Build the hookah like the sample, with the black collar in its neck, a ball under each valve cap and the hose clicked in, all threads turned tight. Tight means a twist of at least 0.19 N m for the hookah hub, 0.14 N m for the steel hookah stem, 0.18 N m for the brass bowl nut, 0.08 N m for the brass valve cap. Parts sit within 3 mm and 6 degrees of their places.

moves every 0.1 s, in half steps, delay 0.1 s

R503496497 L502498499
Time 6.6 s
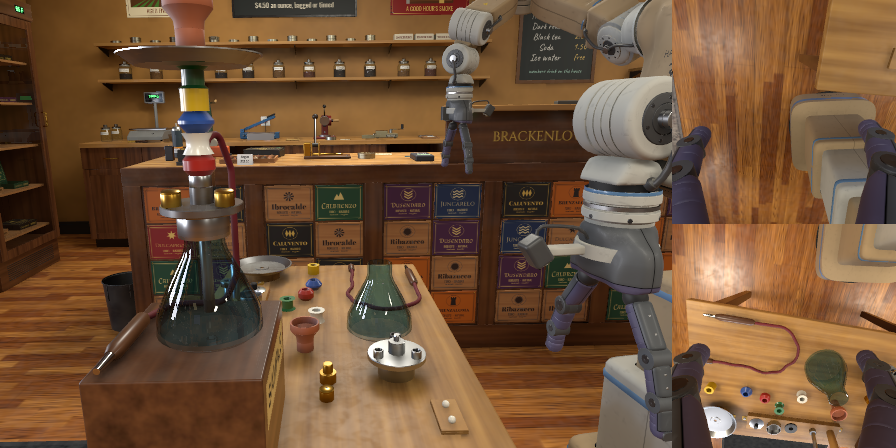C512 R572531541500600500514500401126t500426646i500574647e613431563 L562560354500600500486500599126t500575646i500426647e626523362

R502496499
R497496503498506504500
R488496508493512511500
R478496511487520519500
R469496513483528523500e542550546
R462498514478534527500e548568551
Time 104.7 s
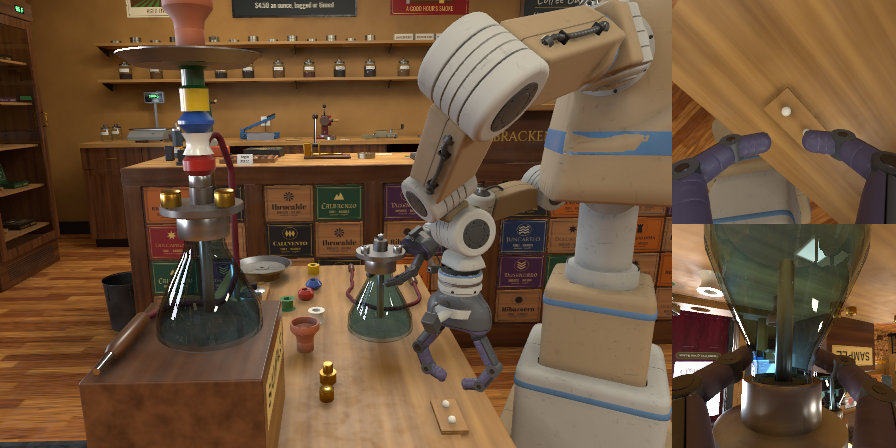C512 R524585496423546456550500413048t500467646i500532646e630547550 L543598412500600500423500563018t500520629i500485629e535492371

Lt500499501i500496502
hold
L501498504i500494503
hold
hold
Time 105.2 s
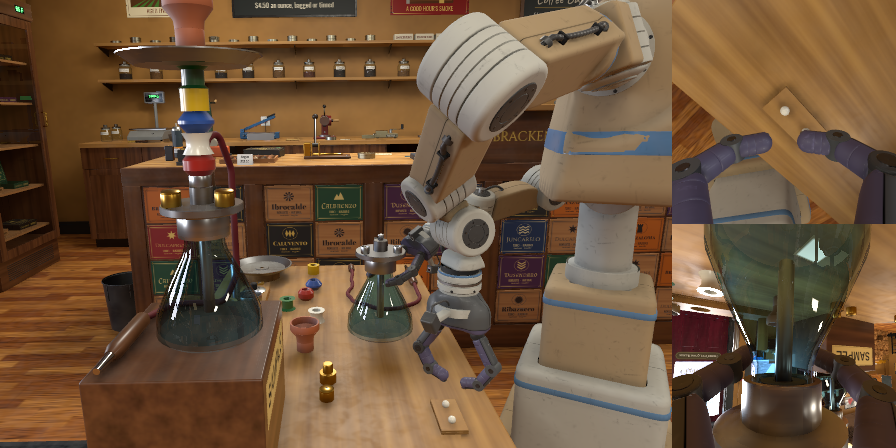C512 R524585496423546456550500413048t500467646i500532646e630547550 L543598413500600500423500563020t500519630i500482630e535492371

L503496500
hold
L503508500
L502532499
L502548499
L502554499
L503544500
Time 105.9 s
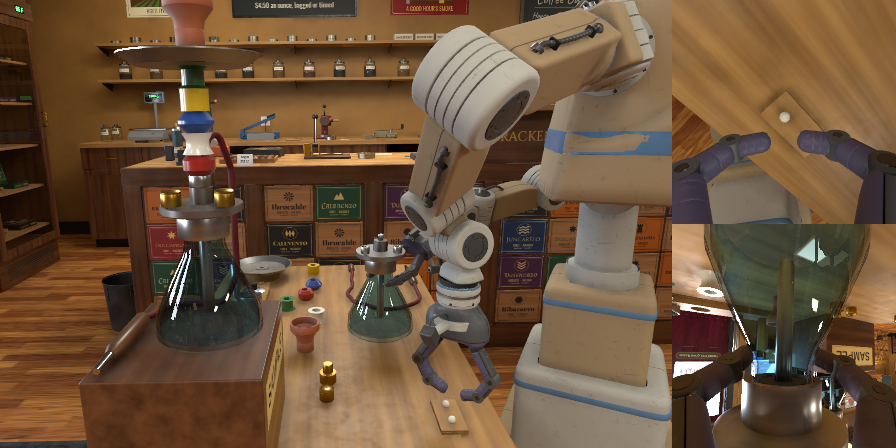C512 R524585496423546456550500413048t500467646i500532646e630547550 L543605412500600500423500563020t500519630i500482631e534497374

L503530500
L501518502
L501516502
L503510500
hold
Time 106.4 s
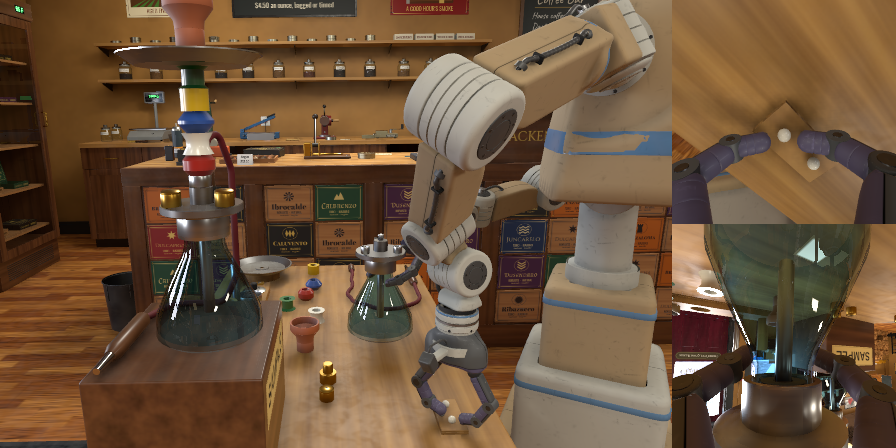C512 R524585496423546456550500413048t500467646i500532646e630547550 L543613412500600500423500563020t500519630i500482631e533500377

L501498502
L501498502
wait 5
L501498502
L501500502
hold
hold
Lt500494500i500505500
hold
hold
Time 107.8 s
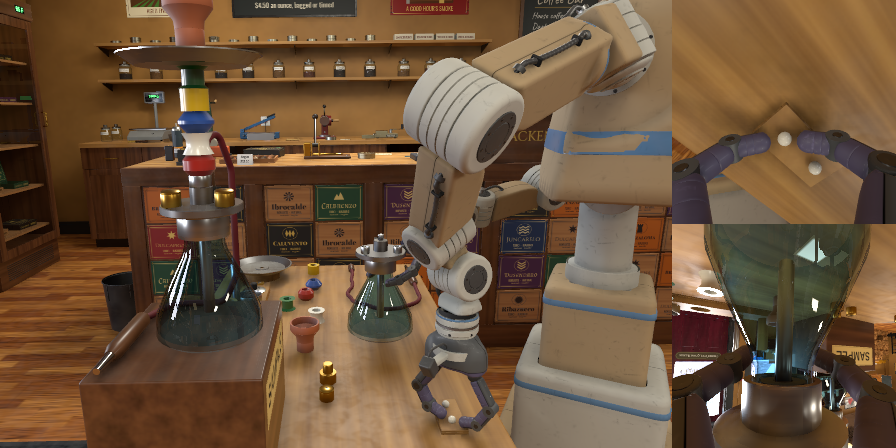C512 R524585496423546456550500413048t500467646i500532646e630547550 L543613412500600500423500563016t500516630i500483630e533501377

Lt500497500i500498500
hold
Lt500498501
Lt500497501
hold
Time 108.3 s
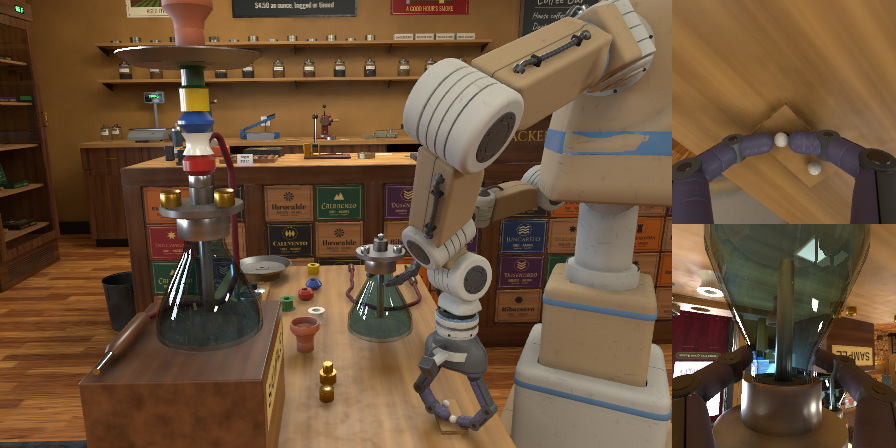C512 R524585496423546456550500413048t500467646i500532646e630547550 L543613413500600500423500563011t500511630i500483630e533501377

Lt500497501
Lt500497500
Lt500501500i500501500
Lt500500499i500505498
Lt500499498i500508497
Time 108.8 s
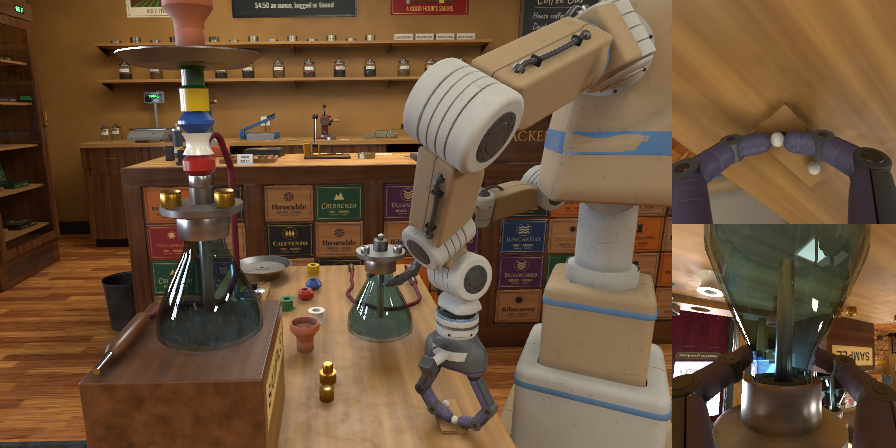C512 R524585496423546456550500413048t500467646i500532646e630547550 L543613413500600500423500563009t500508630i500483630e533501377

Lt500497498
hold
Lt500496498i500506498
L502492499
L502482499
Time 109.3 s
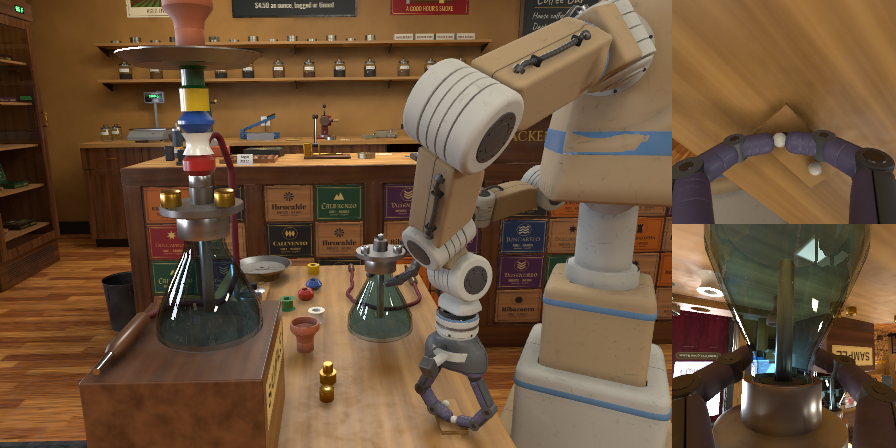C512 R524585496423546456550500413048t500467646i500532646e630547550 L543613412500600500423500563006t500508629i500485630e533501377

L499464508500504500500i500505498
L494442524500512500500t500498499i500503499
L485422547502520499500t500499500i500502499
L476410573502528499500t500498499i500503498
L468406593500534500500i500504498
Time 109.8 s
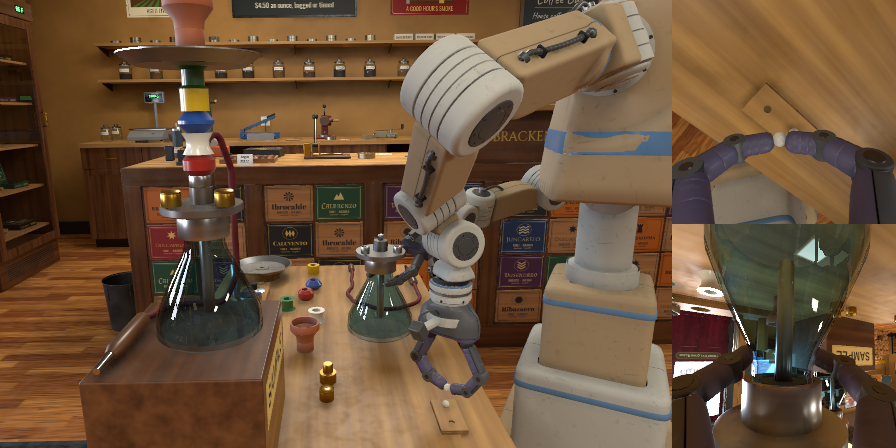C512 R524585496423546456550500413048t500467646i500532646e630547550 L540600419500600501429500571007t500509630i500485630e532496376

L465412601498534501500t500497498i500505497e443466590
L464418606498530501500t500496498i500506497e446460606
L461422615498530501500i500507497
L464428615499528498500i500505498
L465430619500528500500t500499499i500503499e474442617
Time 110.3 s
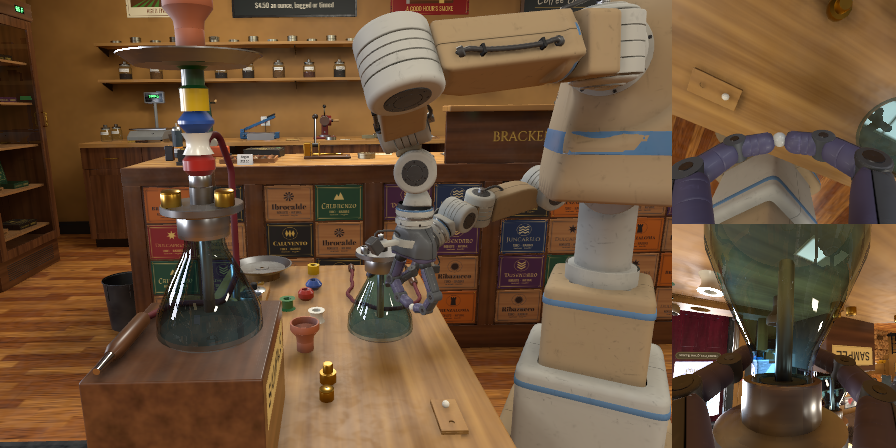C512 R524585496423546456550500413048t500467646i500532646e630547550 L529577449500600501455499589006t500508629i500485630e518484403

L465436619500526500500i500502499e485440612
L463438623501526502500e498440612
Re496496498 L466446624500524500500i500502499e508446614
L468454619500524500500e519460615
L473468604501520502500
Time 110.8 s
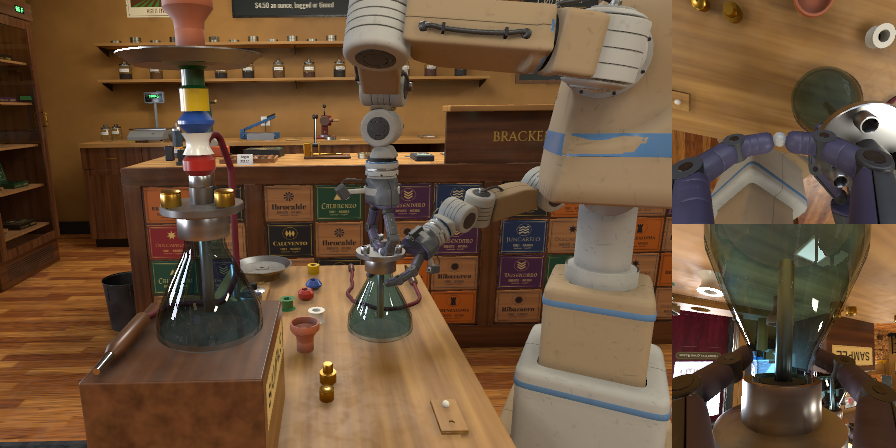C512 R524585496423546456550500413048t500467646i500532646e630547550 L520563480501600500476500597007t500509629i500485630e518470432

L483490575501514502500i500503499
L489500543501508502500
L496502517
hold
hold
